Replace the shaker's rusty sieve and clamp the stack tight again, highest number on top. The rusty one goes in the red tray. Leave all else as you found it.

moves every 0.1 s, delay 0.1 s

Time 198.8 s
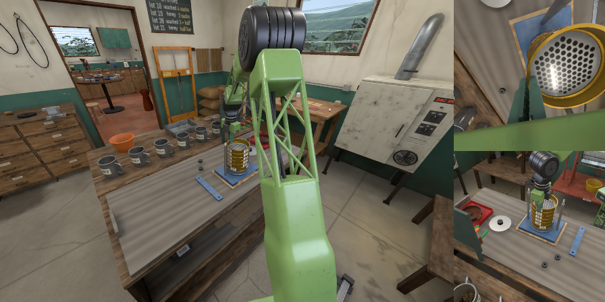C533 R503625457500600500565500424004e520499361 E490533

hold
hold
R500501500500500500515
hold
hold
hold
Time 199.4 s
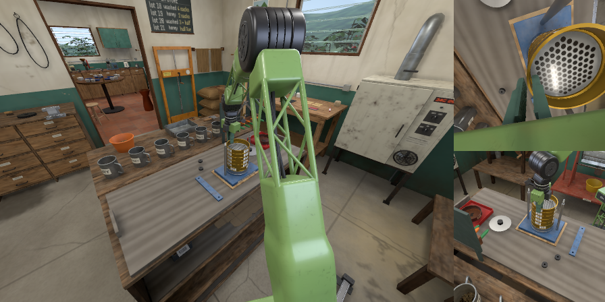C533 R503625457500600500565500424021e520499362 E490533

hold
hold
R500494500
R500484500
R502477502
R505476506
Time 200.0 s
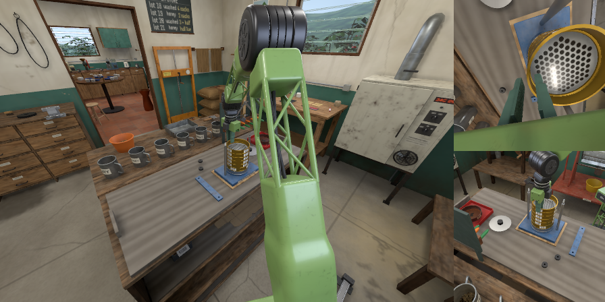C533 R503620457500600500565500424021e521498359 E490533

R513480515500500500527
R523486528
R530499537
R532513538
R530524536
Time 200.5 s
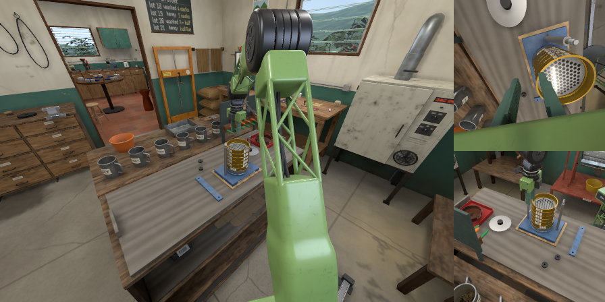C533 R512613469500600500565500424041e525501365 E490533

R528531534
R526536531
R526538529
R525539529
R525539529
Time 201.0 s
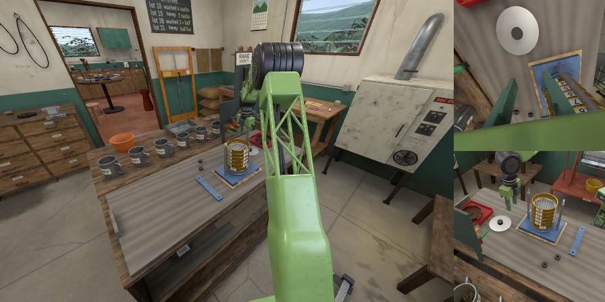C533 R528630487500600499565500424048e533516383 E490533

R523540527
R520542524
R514539518
R508530509
R503518503
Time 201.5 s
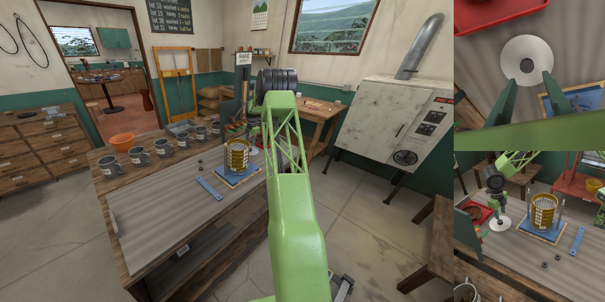C533 R540653500500600499565500424048e539533399 E490533

R501508501
hold
hold
hold
R499508500
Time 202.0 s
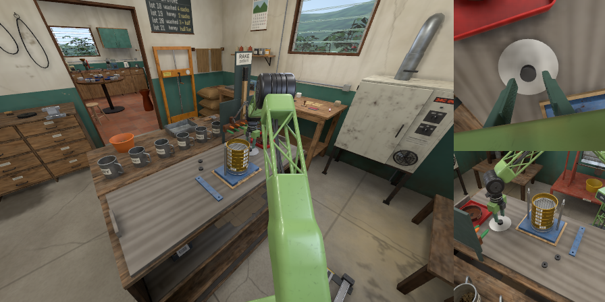C533 R541658501500600500565500424048e539536401 E490533

R499516501
R499520501
R500517501
R500510500
hold
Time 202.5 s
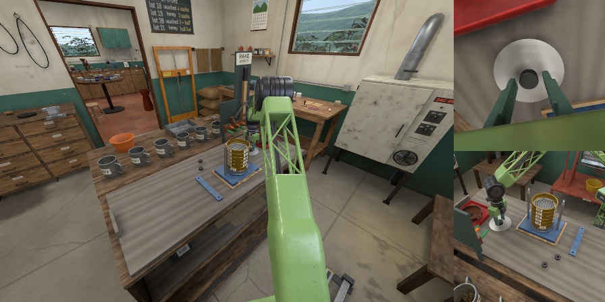C533 R540665502500600500565500424048e539540404 E490533

hold
R500499501500500500460
R500500501500500500460
R500500500500500500460
R500500500500500500464
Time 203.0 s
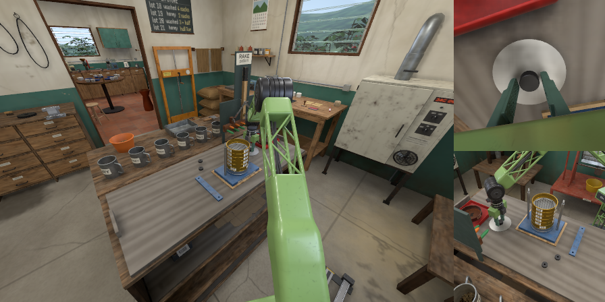C533 R540666502500600500565500424034e539540404 E490533

hold
hold
hold
hold
R500494500
R499487499
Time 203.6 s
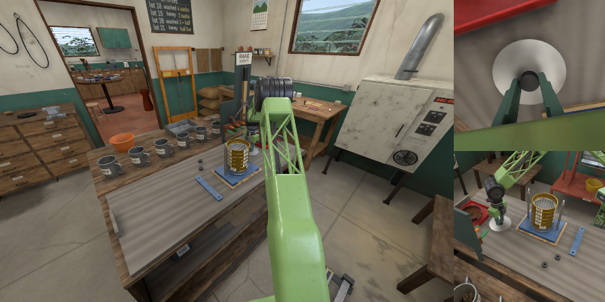C533 R540666502500600500565500424033e539540404 E490533

R497477498
R494469497
R490461494
R485454490
R481453487
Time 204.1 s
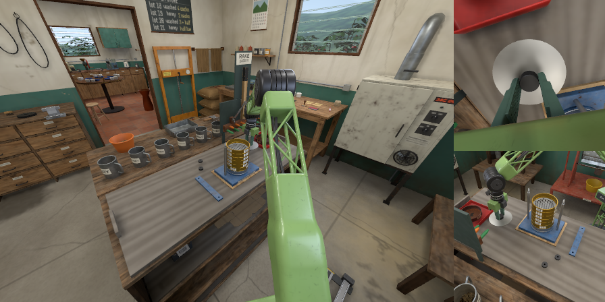C533 R536647499500600500565500424033e537530396 E490533

R480454485
R479456483
R478457481
R476460478
R476462474
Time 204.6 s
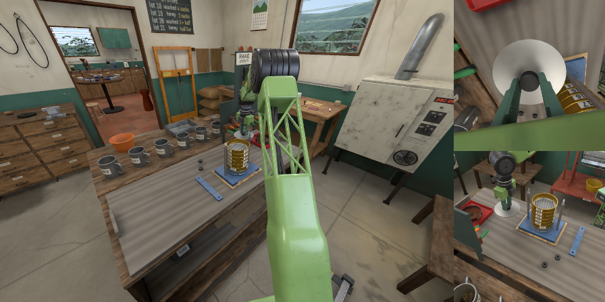C533 R523623489500600500565500424033e530515382 E490533

R476465470
R476468468
R478473463
R480478459
R487485455
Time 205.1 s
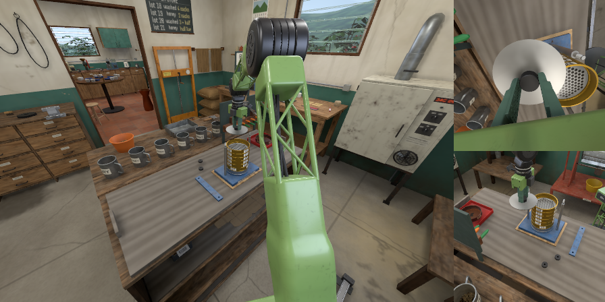C533 R512609472500600500565500424033e526503367 E490533

R494494452
R504505453
R510513458
R510517471
R507516484
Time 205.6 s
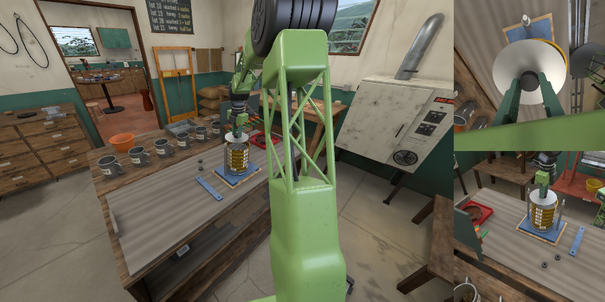C533 R512611447500600500565500424033e526490348 E490533

R504510494
hold
hold
hold
hold
hold
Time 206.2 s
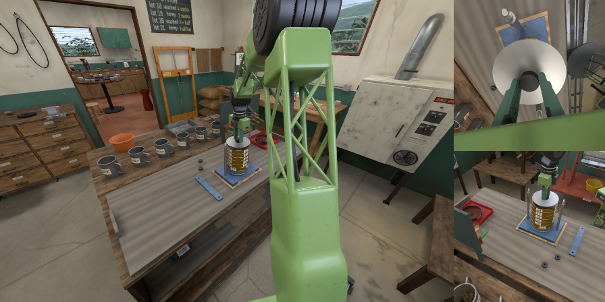C533 R513614445500600500565500424033e526490347 E490533

R500503500
R500507500
R500509501
R500509500
hold
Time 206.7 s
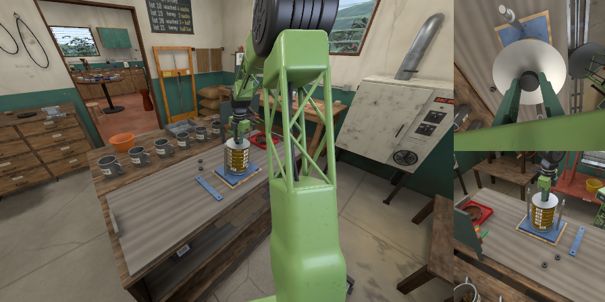C533 R513618445500600500565500424033e526491349 E490533

R500501500
hold
hold
R500501500500500500515
hold
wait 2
